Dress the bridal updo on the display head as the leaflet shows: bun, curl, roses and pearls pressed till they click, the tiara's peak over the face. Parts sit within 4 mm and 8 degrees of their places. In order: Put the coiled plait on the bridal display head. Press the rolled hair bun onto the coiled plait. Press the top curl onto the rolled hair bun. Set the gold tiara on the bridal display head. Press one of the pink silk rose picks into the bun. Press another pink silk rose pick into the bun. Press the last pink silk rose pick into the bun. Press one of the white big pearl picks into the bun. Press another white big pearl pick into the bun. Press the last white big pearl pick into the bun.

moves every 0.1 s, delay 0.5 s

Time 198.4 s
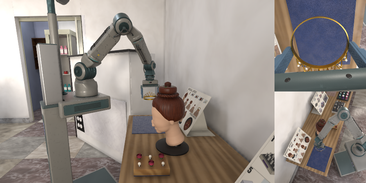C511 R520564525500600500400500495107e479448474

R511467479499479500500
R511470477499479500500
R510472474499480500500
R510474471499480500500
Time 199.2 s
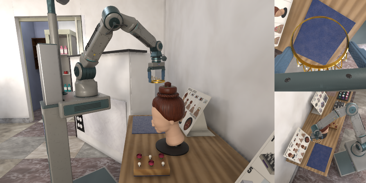C511 R531534512500600500419500441107e467445460

R507486457499480500500
R506487455499480500500
R504490452499480500500
R504493449499480499500
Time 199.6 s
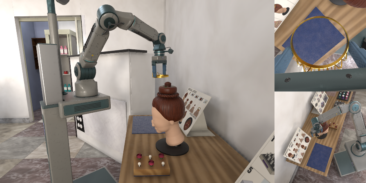C511 R534525500500600500439500420107e462446453

R503496447499479499500
R503500445499479500500
R502507450499482500500
R502516462499490500500
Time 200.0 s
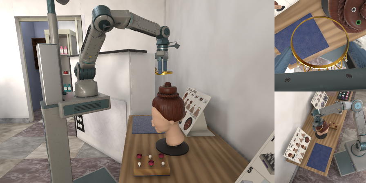C511 R536519482500600500464500407107e458450444

R501518477
R501512491
R500504498500500500500
hold
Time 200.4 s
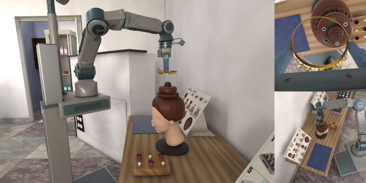C511 R537518461500600500492500400107e453455435

hold
R500512500
R500524500
R500531500
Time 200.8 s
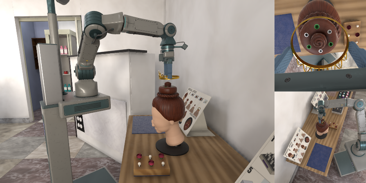C511 R538524453500600500498500400107e452460430

R501528500
R500525500
R500521501
R500518500
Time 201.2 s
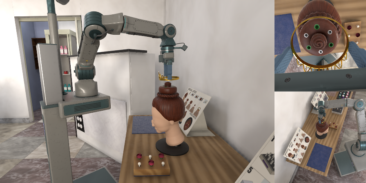C511 R537527453500600500498500400107e452461429

R501514498
R500509497
hold
hold
